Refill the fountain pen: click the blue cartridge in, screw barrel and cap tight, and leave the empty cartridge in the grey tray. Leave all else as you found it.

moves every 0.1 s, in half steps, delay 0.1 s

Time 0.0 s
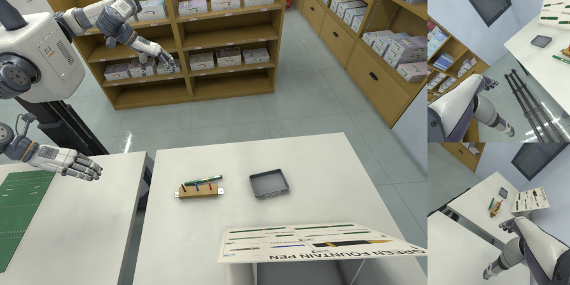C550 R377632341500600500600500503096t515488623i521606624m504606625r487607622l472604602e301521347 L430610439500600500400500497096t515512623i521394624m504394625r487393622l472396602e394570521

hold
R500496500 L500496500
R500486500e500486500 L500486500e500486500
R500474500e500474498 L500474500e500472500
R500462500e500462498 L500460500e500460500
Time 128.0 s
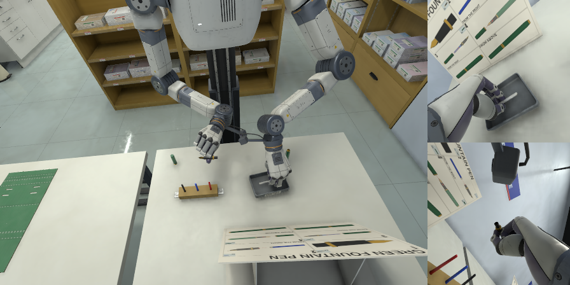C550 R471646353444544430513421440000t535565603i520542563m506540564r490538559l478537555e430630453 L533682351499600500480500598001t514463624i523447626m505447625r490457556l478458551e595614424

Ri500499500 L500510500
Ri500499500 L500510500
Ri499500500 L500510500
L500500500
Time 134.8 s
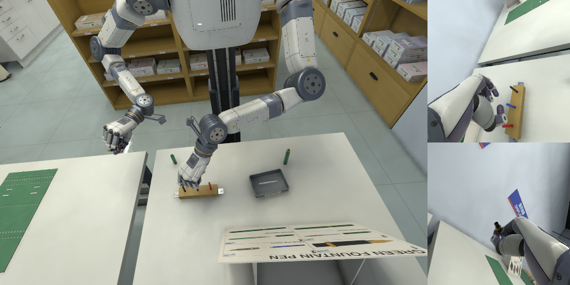C550 R394638362456561434484422439000t535565603i520542564m506540564r490538559l478537555e373596470 L463661344500600500576500565010t517472606i518436608m506457574r490460566l479461560e558608392

Rt494516480i500499500
L500512500
L498526500
L498536500
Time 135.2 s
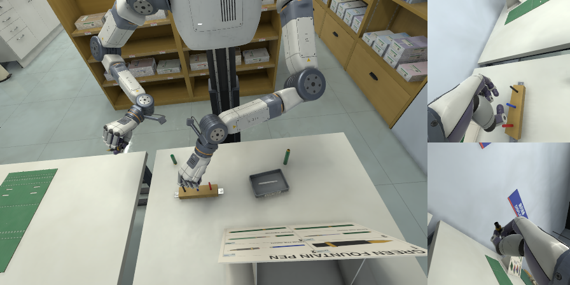C550 R394638362456561434484422439000t535565604i521542564m506540564r490538559l478537555e373596470 L463662344500600500576500565010t517471606i518435608m506457574r490460566l479461560e558608392

L500536500
Ri499500499 L500534500
L500534500
L500524500
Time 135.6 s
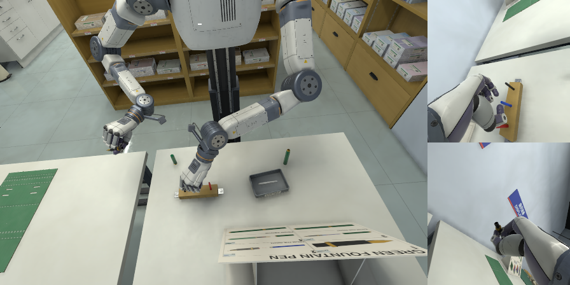C550 R394638362456561434484422439000t534565604i521542564m506540564r490538559l478537555e373596470 L463669344500600500576500565010t517471606i518435608m506457574r490460566l479461560e556610394

L500512500
L500502500
Rt495516479
Lt500498500i500503500
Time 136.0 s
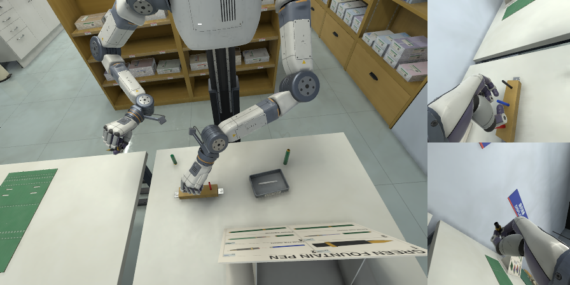C550 R394638362456561434484422439000t534565604i521542563m506540564r490538559l478537555e373596470 L463672344500600500576500565010t517471606i518435608m506457574r490460566l479461560e555611395

Lt500495500i500505500
Li500505500
Ri499500500 Li501505500
Li501505500
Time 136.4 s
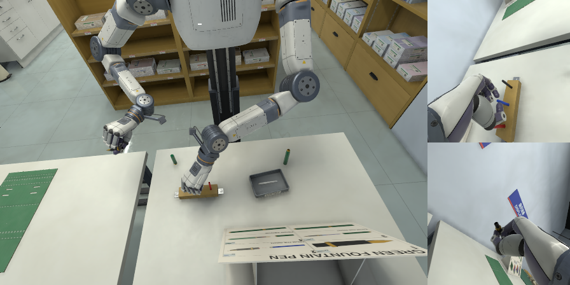C550 R394638362456561434484422439000t534565604i521542563m506540564r490538559l478537555e373596470 L463672344500600500576500565004t517467606i518439608m506457574r490460566l479461560e555611395

Rt496516479 Lt501499500i501505500
Lt500498500i500505499
Lt500497500i500505499
Lt500497500
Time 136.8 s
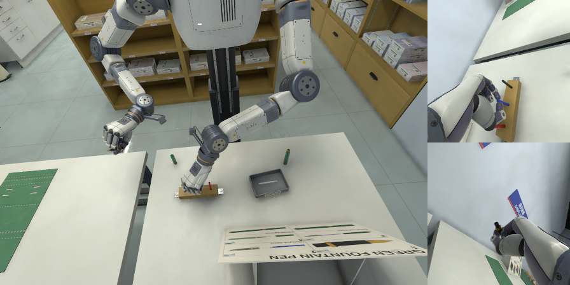C550 R394638362456561434484422439000t535565604i520542564m506540564r490538559l478537555e373596470 L463672344500600500576500565000t518465606i519445608m506457574r490460566l479461560e555611395

Lt500500499i500502499
Rt495515479 Lt501497497i501504497m500500498r500499498l500500498
L500492500t501494496i501506496m500500497r500500497
L500480500m500500497r500500497l501500497e508492490
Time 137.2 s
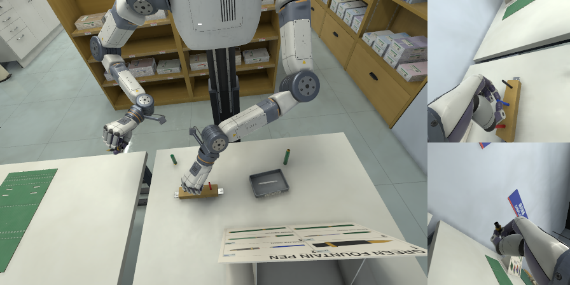C550 R394638362456561434484422439000t535565604i520542564m506540564r490538559l478537555e373596470 L463672344500600500576500565000t518464605i519447607m506457573r490460565l479461559e555611395

L500474500t501493497i502507496m500500497r500500497
Ri500499499 L500474500m500500497r500500497l501499497
L500472500m500500497r500500497
L500470500m500500497r500500497l500500498
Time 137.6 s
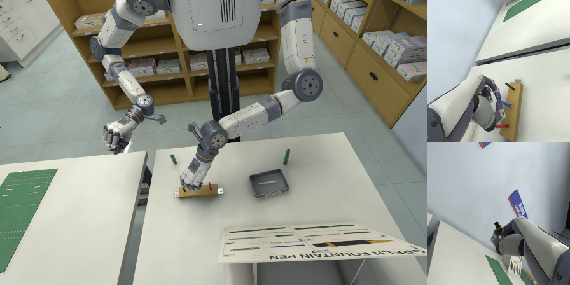C550 R394638362456561434484422439000t535565603i521542563m506540564r490538559l478537555e372596470 L463667344500600500576500565000t518464605i521447607m506457569r490460561l479460555e557609393

Rt495515479 L504466501505496505500i499507496m500500497r500499497l500500498
R500500500500500498500 L508458500509490510500
Ri499500500 L523448503516478523500m500500497r500499498l500499498
R500500500500500500500 L539444507525466535500
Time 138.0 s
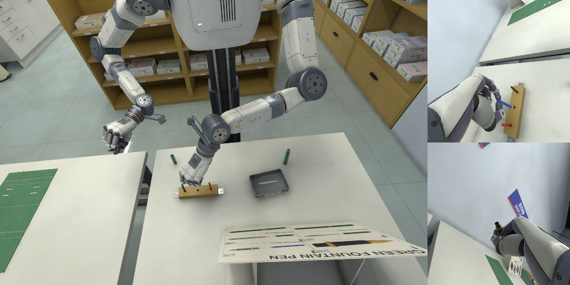C550 R394638362456561434484422439000t535565603i521542563m506540564r490538559l478537555e372596470 L464659344494600504572502569000t518464605i520447608m506457566r491459558l479460553e560608392

L556446509531460542500
R502498500 L562452512532458546500m500499498r499499499l500499499
R534500498 L567456513534456545500
R582500497 L568458516534456545500e570516569
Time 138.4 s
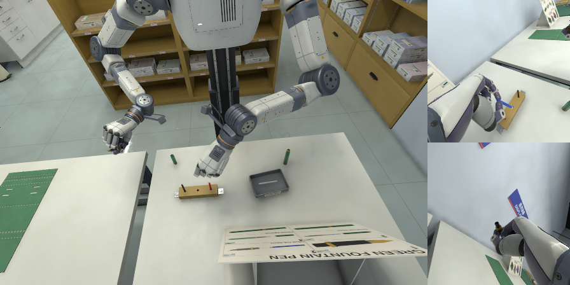C550 R394638362456561434484422439000t535565603i521542564m506540564r490538559l478537555e372596470 L474647347461590518548503588000t518464605i520447608m506456563r490458557l478459551e573612401

R612502495 L568460518531456544500m500499500r500498499e568512576
R620500494 L573464519531456544500
R618500494 L573466521532456546500
R616502494i499500500e582564482 L569466522532458546500
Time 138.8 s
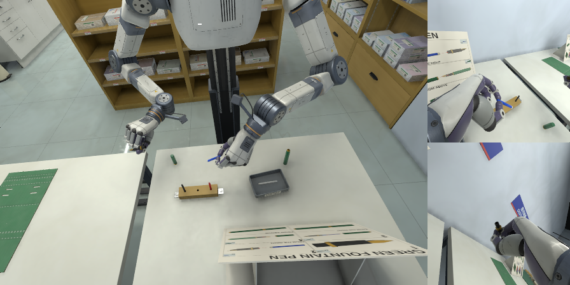C550 R417638361456561434484422439000t535565603i521542563m506540564r490538559l478537555e386610469 L488638350429568519518492598000t518464605i520447608m506455563r490457556l478459551e588615417

R616504494 L566468525532458548500
R616502494 L562470526532460548500
R616502494 L541476525527466543500
R620502494 L512482524524472538500
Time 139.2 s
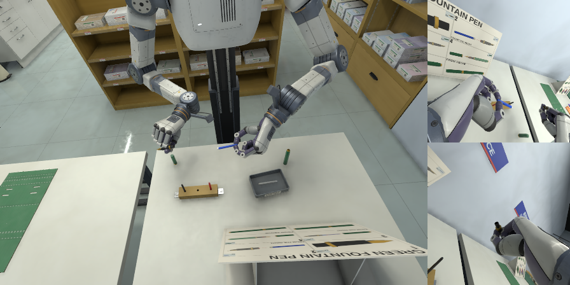C550 R442639359456561434484422439000t535565603i521542564m506540564r490538559l478537555e405622466 L501630355407537505494471596000t518464605i520447608m506455563r490457556l478459551e596616437

R616502494 L483492516514482525500
R614502493e591524470 L469502508
R583502494 L473504500
R536502497
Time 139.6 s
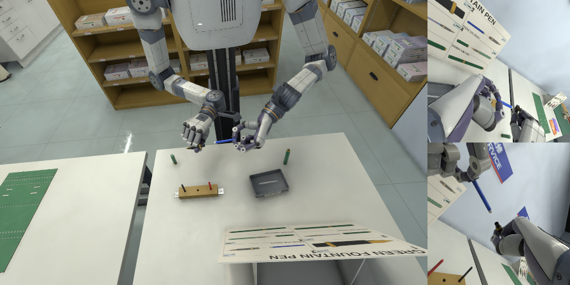C550 R467639358456561434484422439000t535565603i521542564m506540564r490538559l478537555e426629461 L497628358403522498489462592000t518464605i520447608m506455563r490457556l478459551e592620447

hold
hold
hold
hold
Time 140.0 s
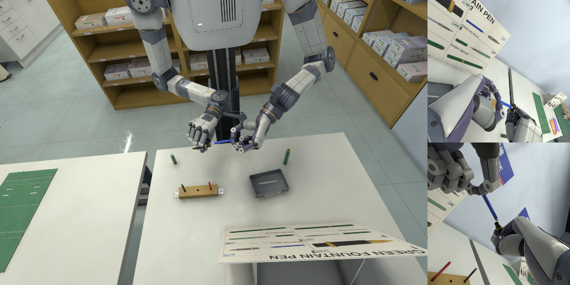C550 R469639358456561434484422439000t535565603i521542564m506540564r490538559l478537555e429630459 L497628358403523498489462592000t518464605i520447608m506455563r490457556l478459551e591621447

R500500498
L500502498t502490496i501510494r500500501
L498502499500496498500t503484492i502515490m500500501
Rt494516479 L494500499499494496500t504483490i503516488
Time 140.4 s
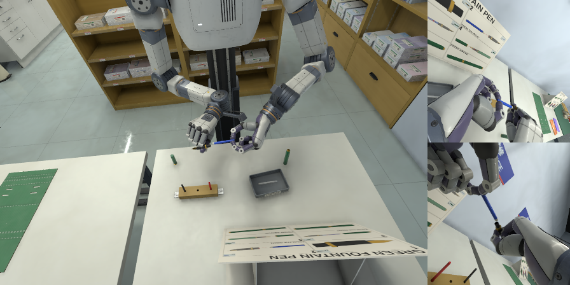C550 R469639358456561434484422439000t535565603i521542564m506540564r490538559l478537555e429630459 L497629357403523498489462592000t518464606i520447608m506455563r490457556l478459551e590621447

Ri499500499 L492500502499492494500t504482489i503517487
L494500499499494494500m500500499r500500499
L498500499499496496500
Li504517488
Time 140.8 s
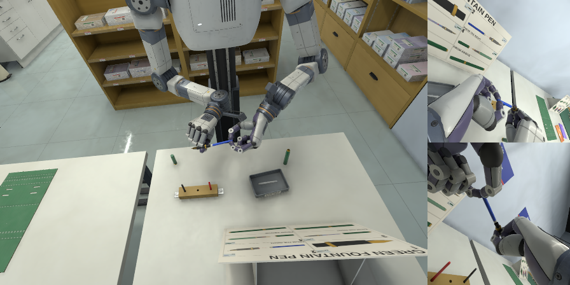C550 R469639358456561434484422439000t535565604i521542563m506540564r490538559l478537555e429630459 L495629357404526493483464592000t519463606i519447608m506455563r490457556l478459551e586623450

hold
hold
hold
Ri499500500 L498500500
L496500501
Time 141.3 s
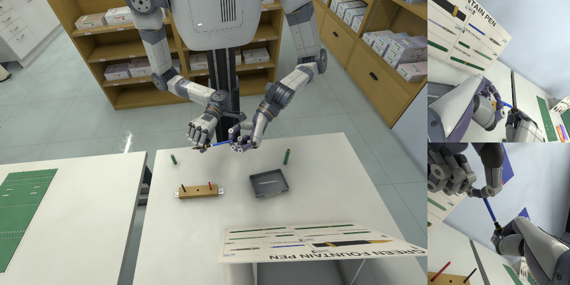C550 R469639358456561434484422439000t535565604i521542563m506540564r490538559l478537555e429630459 L496629357404527492483464592000t519463606i519447608m506455563r490457556l478459551e585623450

Rt495516478 L494502499
L492502500
L492502500
L492502500
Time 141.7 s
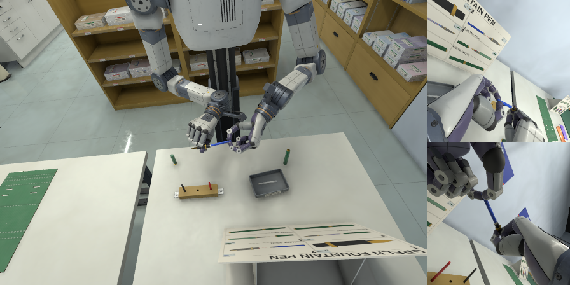C550 R469639358456561434484422439000t535565604i521542563m506540564r490538559l478537555e429630459 L494629357404527492483464592000t519463606i519447608m506455563r490457556l478459551e584624450

Ri499499500 L490502500
R500500500 L500500500
hold
hold
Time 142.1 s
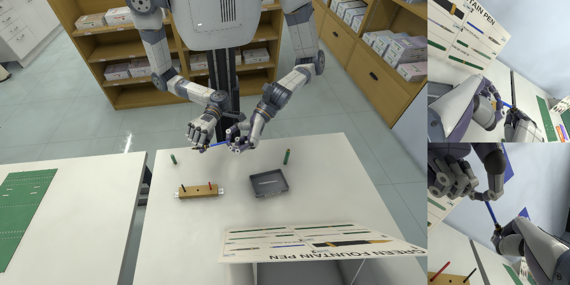C550 R468639358456561434484422439000t535565604i520542564m506540564r490538559l478537555e429630459 L494629357404527492483464592000t519463606i519447608m506455563r490457556l478459551e583624450

hold
L500500500
hold
Lt502484491i504516488l500499500
Ri499500499 Lt501488495i503512492m500499498r499499498l500499499
L498500500t501492496i502509494m500500499
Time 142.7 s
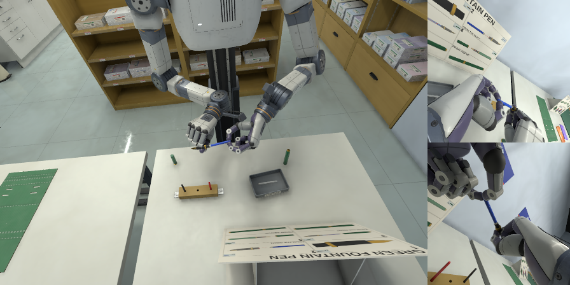C550 R468639358456561434484422439000t535565604i520542564m506540564r490538559l478537555e429630459 L494629357404527492483464592000t519463606i519447608m506455562r490457556l478458551e583624450

L499500502r500500499
Lt501492496r500500501
L499502504
L499502504
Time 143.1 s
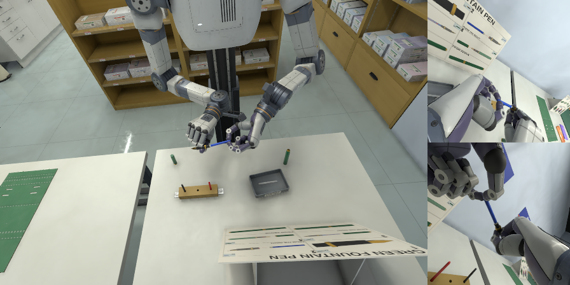C550 R468639358456561434484422439000t535565604i520542563m506540564r490538559l478537555e429630459 L494629357404527492483464592000t518464606i519447608m506455562r490456555l478458550e583624450

Ri499500500 L499502504
L499502502
L499502504
Lt501490495i502511493m500500501r500501500l500501501
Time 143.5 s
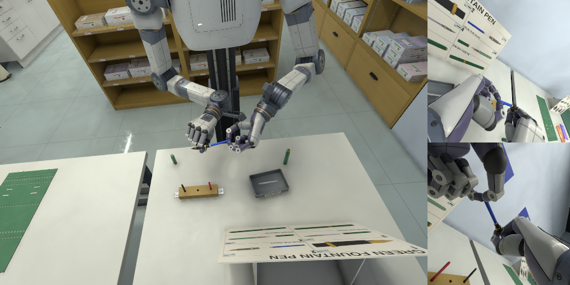C550 R468639358456561434484422439000t535565604i520542564m506540564r490538559l478537555e429630459 L494630358404527492483464592000t518464606i519447608m506455562r490456556l478458550e583624451

Lt501488494i503512492
L498498499
L497498497i502513491
Lt502486493i503514491
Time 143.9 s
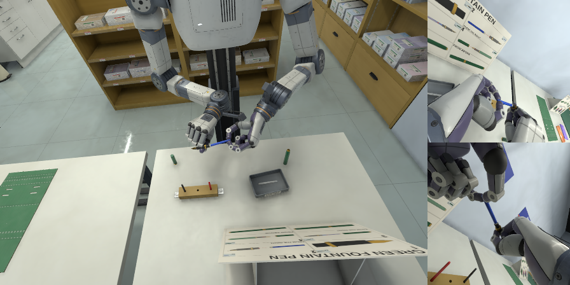C550 R468639358456561434484422439000t535565604i520542564m506540564r490538559l478537555e429630459 L494629358404527492483464592000t518464606i519447608m506455562r490457556l478459551e583624451

L499500496t502485492i504515489
L499500496t502483490i503517487
Lt502482490i504518487
hold
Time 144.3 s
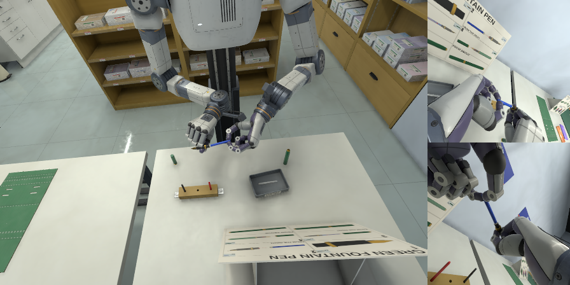C550 R468639358456561434484422439000t535565604i520542564m506540564r490538559l478537555e429630459 L494629358404527492483464592000t518463606i519447608m506455562r490457556l478459551e583624451

hold
L498500500
L496500499
Ri500500499
hold
L494502501
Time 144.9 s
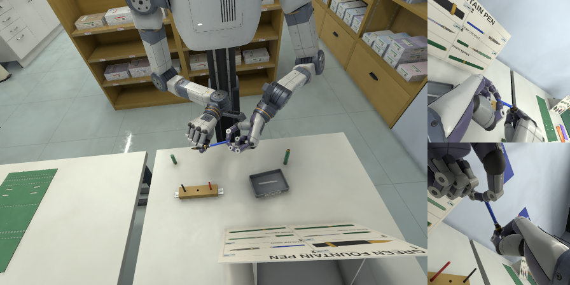C550 R468639358456561434484422439000t535565604i521542563m506540564r490538559l478537555e429630459 L494629357404527492483464592000t518463606i519447608m506455562r490457556l478459551e583624450

hold
Ri499500500
hold
L496502501
L494502499
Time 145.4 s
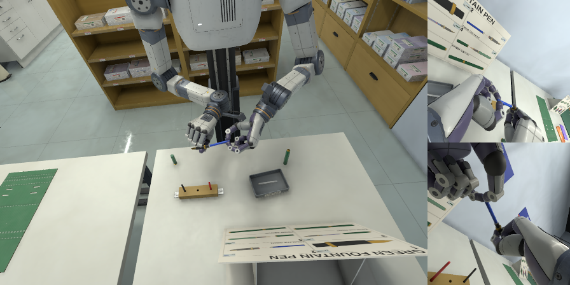C550 R468639358456561434484422439000t535565604i521542563m506540564r490538559l478537555e429630459 L493629357404527492483464592000t518463606i519447608m506455562r490457556l478459551e583625450

Ri498500500
hold
hold
hold
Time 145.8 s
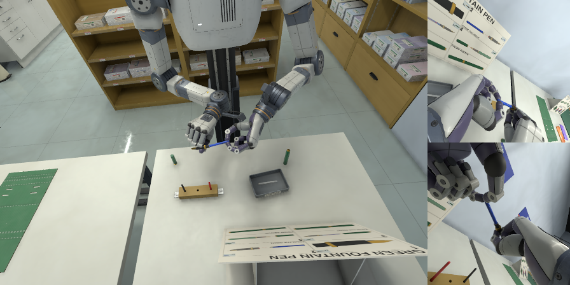C550 R468639358456561434484422439000t535565604i520542563m506540564r490538559l478537555e429630459 L493629357404527492483464592000t518463606i519447608m506455562r490457556l478459551e582625450

L504500501
L507498502
Ri499499500 L511498502
Rt495516478 L512498499500500502500
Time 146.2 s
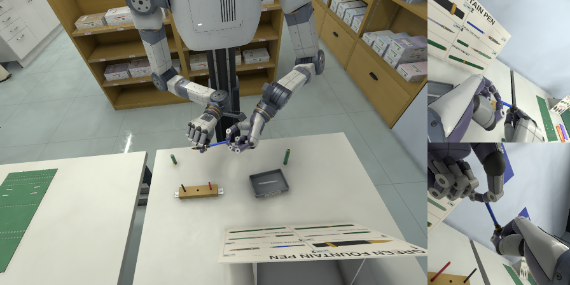C550 R469639358457561434484422439000t535565604i520542564m506540564r490538559l478537555e429630459 L494629358404527492483464592000t518463607i519447609m506455562r490457556l478459551e583624450

Ri500499500 L509498496501502504500
L505498495501504506500
L503500495501504504500
hold
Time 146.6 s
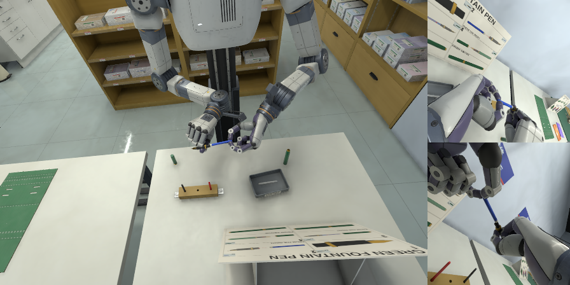C550 R468639358456561434484422439000t535565604i521541564m506540564r490538559l478537555e429630459 L495629357403524494485463592000t518463607i519447609m506455562r490457556l478459551e586623449

Ri499500499
hold
hold
L498500500
L496502499
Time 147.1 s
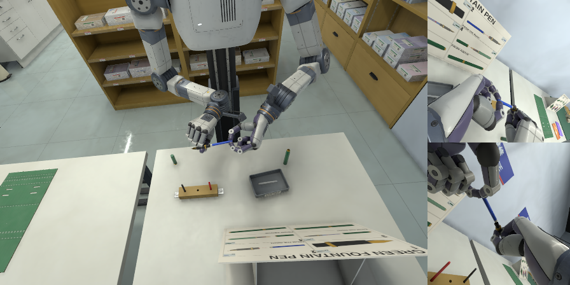C550 R468639358456561434484422439000t535565604i521542564m506540564r490538559l478537555e429630459 L495629357403524495486463592000t518463607i519447609m506455562r490457556l478459551e587623449

L494502499
Ri499500499 L492502500
L492502500
R500500500 L500500500
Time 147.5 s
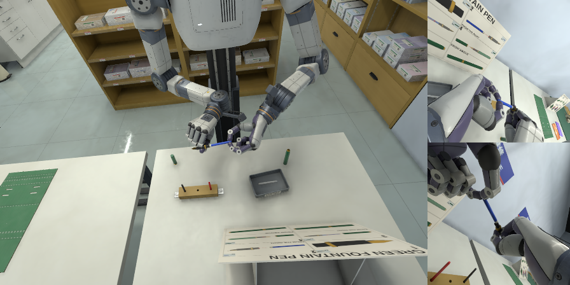C550 R468639358456561434484422439000t535565604i521542563m506540564r490538559l478537555e429630459 L495629357403524495486463592000t518463607i519447609m506455562r490457556l478459551e586623448

hold
hold
hold
hold
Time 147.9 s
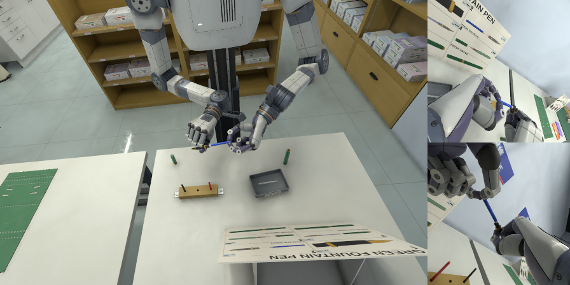C550 R468639358456561434484422439000t535565604i521542563m506540564r490538559l478537555e429630459 L495629357403524495486463592000t518463607i519447609m506455562r490457556l478459551e586623448

hold
L504500501
L511498502i505518485
L511498502500498498500
L509498502499496496500
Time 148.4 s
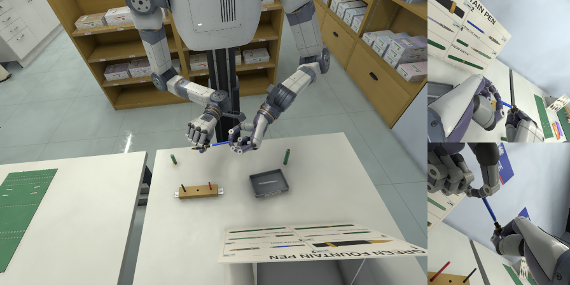C550 R468639358456561434484422439000t535565604i520542563m506540564r490538559l478537555e429630459 L496629357403524495486463592000t518463607i519447609m506455562r490457556l478459551e587623449

L504500501
Ri499500500
hold
Ri499500500
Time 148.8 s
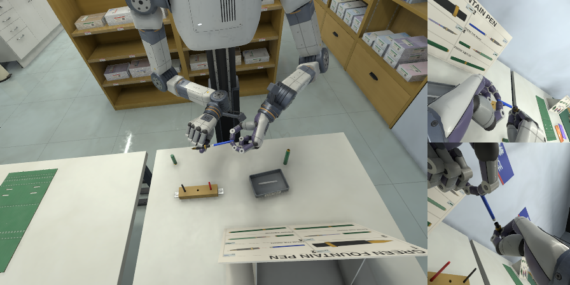C550 R468639358456561434484422439000t535565604i520542563m506540564r490538559l478537555e429630459 L497629357404526493484463592000t518463607i519447609m506455562r490457556l478459551e586623450

Ri500499500
L498500500
L496502499
Ri499500500 L492502500
L492502500
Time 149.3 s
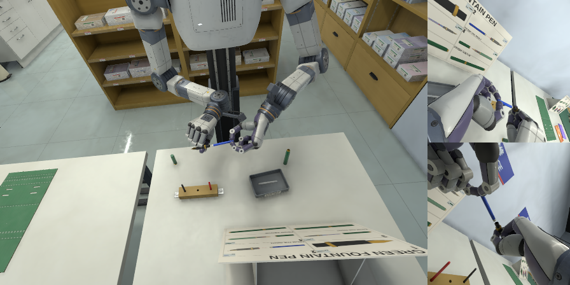C550 R468639358456561434484422439000t535565603i521542564m506540564r490538559l478537555e429630459 L496629357404525493484463592000t518463607i519447609m506455562r490457556l478459551e586623450

L492502500
L492502500
L492502500
L492502500
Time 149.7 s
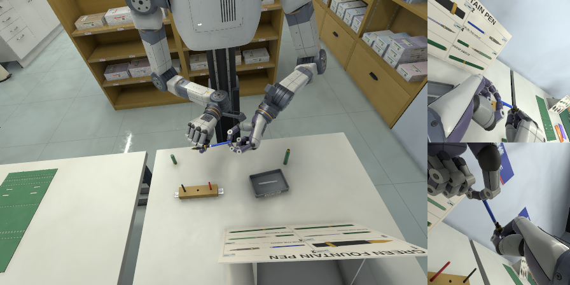C550 R468639358456561434484422439000t535565604i521542564m506540564r490538559l478537555e429630459 L495629357404526493484463592000t517463607i519447609m506455562r490457556l478459551e584624450

R500500500i499501499 L500500500
hold
L502498500
hold
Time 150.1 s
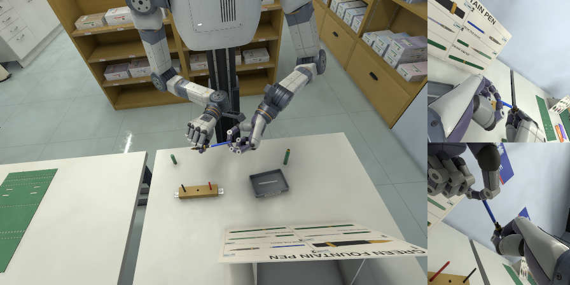C550 R468639358456561434484422439000t535565604i521543563m506540564r490538559l478537555e428630459 L494630357404526493484463592000t517463607i519447609m506455562r490457556l478459551e584624450

hold
Ri500499500
hold
hold
L498500500
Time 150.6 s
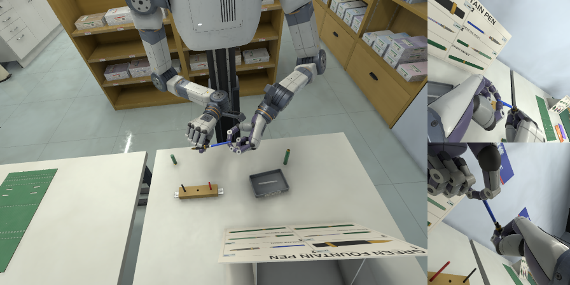C550 R468639358456561434484422439000t535565603i521542563m506540564r490538559l478537555e429630459 L494629357404525493484463592000t517463607i519447609m506455562r490457556l478459551e584624450

L499502502
Ri499499500 L497502505
L497502505
L497502505
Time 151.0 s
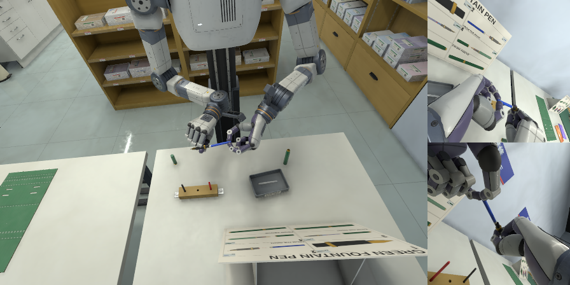C550 R468639358456561434484422439000t535565603i521542564m506540564r490538559l478537555e428630459 L494630357404526493484463592000t517463607i519447608m506455562r490457556l478459551e584624450

hold
Ri499500499 L499502504
L499502504
hold
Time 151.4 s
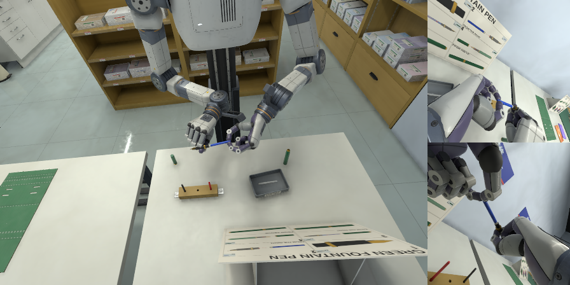C550 R468639358456561434484422439000t535565603i521541564m506540564r490538559l478537555e428630459 L494630358404525493484463592000t517463607i519447608m506455562r490457556l478459551e584624451

L498500500
Ri499500500 L498500499
L497498497
L499498496
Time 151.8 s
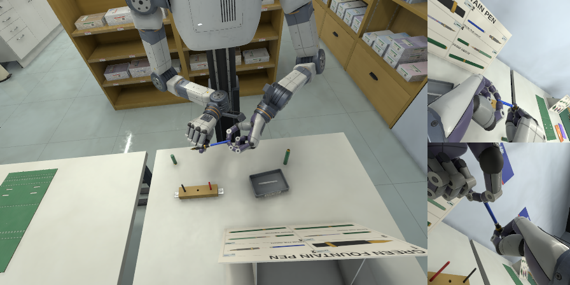C550 R468639358456561434484422439000t535565603i521542563m506540564r490538559l478537555e428630459 L494630358404525493484463592000t518463607i519447608m506455562r490457556l478459551e584624451

L499500496
L499500496
hold
hold
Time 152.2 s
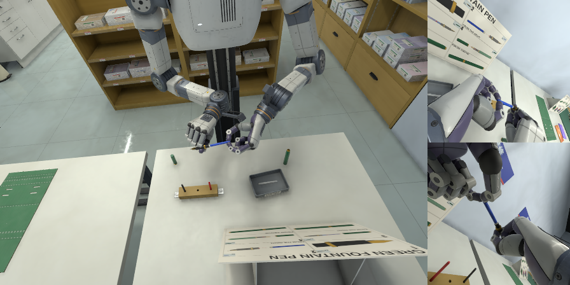C550 R468639358456561434484422439000t535565603i521542564m506540564r490538559l478537555e428630459 L494630357404525493484463592000t517463607i519447608m506455562r490457556l478459551e583624450

hold
L498500500
L496500499
L496502499
L496502501
L496502501
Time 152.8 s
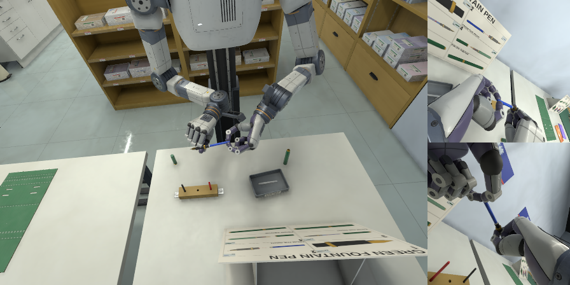C550 R468639358456561434484422439000t535565603i521542564m506540564r490538559l478537555e428630459 L493630357404525493484463592000t517463607i519447608m506455562r490457556l478459551e583624450

Ri498501499 L494500501
hold
hold
Ri499500500 L494502499
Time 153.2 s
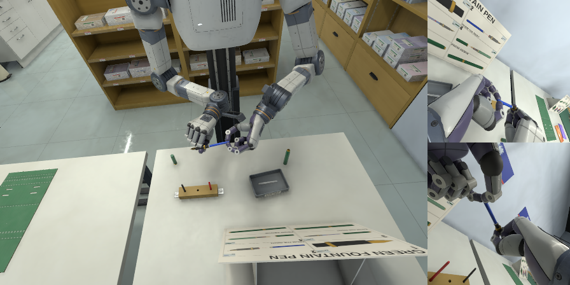C550 R468639358456561434484422439000t535565604i520543563m506540564r490538559l478537555e428630459 L493630357404526493484463592000t517463607i519447608m506455562r490457556l478459551e583625450

hold
Ri499499500
Ri500499500
hold
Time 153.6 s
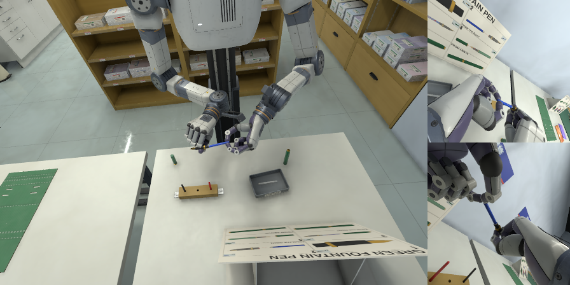C550 R467639358456561434483422439000t535565604i520543563m506540564r490538559l478537555e428630459 L493630357404526493483463592000t517463607i519447608m506455562r490457556l478459551e582625450

hold
hold
L494500501500502500500t504481488i505519484
L490502500500508502500t504480488
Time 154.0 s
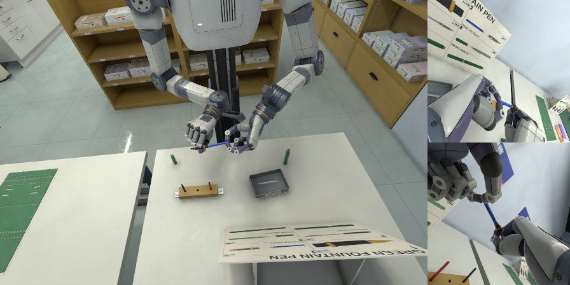C550 R468639358456561434484422439000t535565604i521542563m506540564r490538559l478537555e428630459 L493630357404526493484463592000t517463607i519447608m506455562r490457556l478459551e582625450

L487504499503514505500
L487506499504514507500
L486506501502508508500
L485504506499498506500
